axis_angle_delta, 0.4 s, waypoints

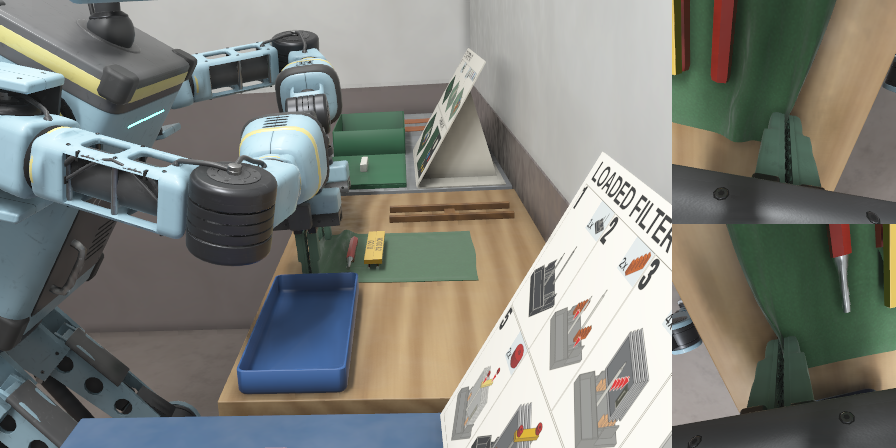R 422 -48 13, 6 1 -100, 100 -1 6, 3. L 419 150 13, 7 -1 -100, -100 0 -7, 2. Base. Camera 598 -1193 413, -11 96 -27, 99 10 -6

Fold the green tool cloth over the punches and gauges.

right position: 1.5 0.1 1.8; rotation: -0.04 1.00 0.00 2.2; gripper: 0.1
left position: 1.6 -0.1 1.8; rotation: -0.02 1.00 0.02 2.2; gripper: 0.0
base: 0.0 0.0 0.0
